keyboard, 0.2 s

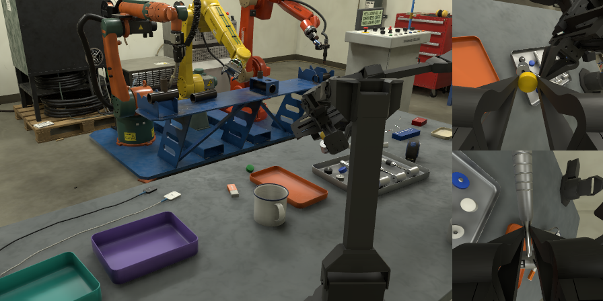R 326 442 1089, -18 68 -71, -29 -73 -62, 7. L 268 398 1054, 32 69 64, 89 -46 5, 23. Camera 582, 0 39 92, 100 -1 0

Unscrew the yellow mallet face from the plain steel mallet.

R> f6 w9 i3 q2 j1 x7 L> d1 r8 s12 k1 e4 j3 x10
